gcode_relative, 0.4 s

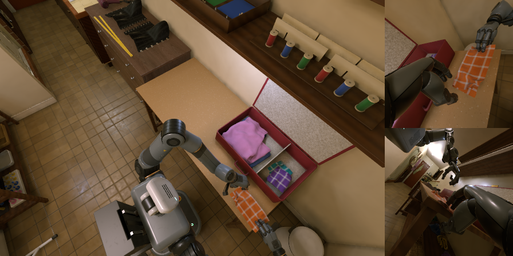R 473 -327 -8, 10 75 -66, 8 65 75, 45, tips 17 14 123, 26 76 125, 6 76 125, -13 40 66. L 463 -90 121, -3 -2 -100, -84 54 2, 44, tips 17 -16 124, 26 -77 125, 6 -77 124, -13 -41 67. Base. Camera 132 -133 1218, 24 40 -88, 86 -51 0

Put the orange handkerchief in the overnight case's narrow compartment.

T1 G91 G1 X4.3 Y-2.9 Z2.5 A9.7 B-1.3 C2.3 S37.7
T1 M100 (thumb) 0.0 2.8 0.0
T1 M100 (index) 0.5 -2.1 0.1
T1 M100 (middle) 0.0 -2.3 0.1
T2 G91 G1 X0.0 Y0.0 Z0.0 A0.0 B0.0 C0.0 S44.3
